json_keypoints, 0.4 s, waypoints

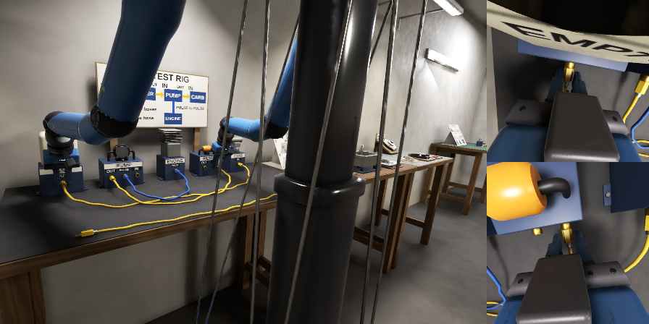R 646 -249 914, 35 0 -94, 0 -100 0, 28. L 646 374 914, 35 1 -94, 1 -100 0, 21. Base. Camera -408 412 1206, 77 -60 -21, -60 -80 6
{"right": {"points": [604.5, -249.1, 1026.9, 646.1, -225.0, 914.3, 646.2, -273.1, 914.4]}, "left": {"points": [604.5, 373.2, 1026.2, 646.4, 353.4, 913.7, 646.2, 394.2, 913.8]}, "base": [0.0, 0.0, 0.000]}

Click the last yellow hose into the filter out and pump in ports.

{"right": {"points": [602.9, -249.1, 1027.3, 644.5, -223.1, 914.8, 644.6, -274.9, 914.8]}, "left": {"points": [603.3, 373.4, 1027.0, 645.4, 348.0, 914.5, 645.2, 399.8, 914.6]}, "base": [-0.2, 0.0, 0.000]}
